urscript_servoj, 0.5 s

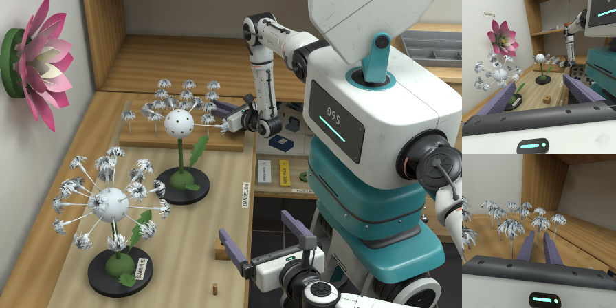R joints -11 85 -80 102 -22 -97 -5, 127 -718 831, 35 -92 -16, -93 -36 1, 25. L joints 50 72 -66 119 156 -45 90, 360 79 1064, -1 -98 -17, -100 1 0, 128. Torso joints 391. Base. Camera 781 881 1924, -33 -73 -60, -91 41 1
servoj([-0.1989, 1.4757, -1.4020, 1.7718, -0.3848, -1.6909, -0.0876]) # right
rq_move(206) # right
servoj([0.8795, 1.2620, -1.1529, 2.0790, 2.7197, -0.7858, 1.5790]) # left
rq_move(0) # left
set_torso([0.391])
set_base([0.000, 0.000, 0.0000])

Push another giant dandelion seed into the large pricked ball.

rq_move(255) # right
set_base([0.000, 0.000, 0.0001])
